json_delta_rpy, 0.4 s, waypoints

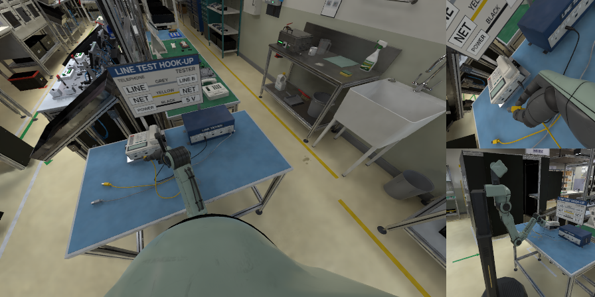R 586 245 141, 17 91 -38, 72 -38 -59, 1, tips 19 41 149, 22 67 151, 8 54 76, -13 51 68. Base. Head -12 50. Camera 105 -15 716, 63 -13 -77, -20 -98 0

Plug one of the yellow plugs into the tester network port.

{"arm": {"position": {"x": 38.7, "y": -136.6, "z": -2.8}, "rotation": {"roll": 13.6, "pitch": 19.3, "yaw": -12.2}, "grip": 0.00, "thumb": {"thumb_x": 1.8, "thumb_y": 16.3, "thumb_z": -4.9}, "index": {"index_x": 2.1, "index_y": -16.1, "index_z": -6.0}, "middle": {"middle_x": 0.0, "middle_y": -0.8, "middle_z": 0.6}, "ring": {"ring_x": 0.0, "ring_y": 0.1, "ring_z": 0.0}}}
